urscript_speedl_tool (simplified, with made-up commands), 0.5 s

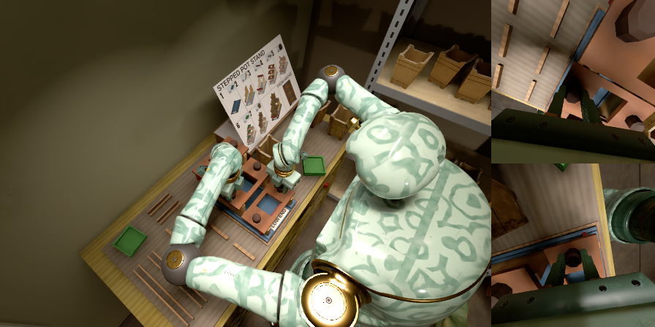R 104 840 476, 0 100 0, 75 0 -67, 28. L -73 789 425, 0 100 0, 37 0 93, 28. Base. Camera 1739, -2 82 57, 100 3 0

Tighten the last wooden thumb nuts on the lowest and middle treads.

right: speedl(in_tool([0.000, 0.000, -0.001, 0.00, 0.00, 1.96]), a=5)
right: rq_move(212)
left: speedl(in_tool([-0.002, 0.001, 0.000, 0.00, 0.00, 1.99]), a=5)
left: rq_move(212)
set_base([0.000, 0.000, 0.000])
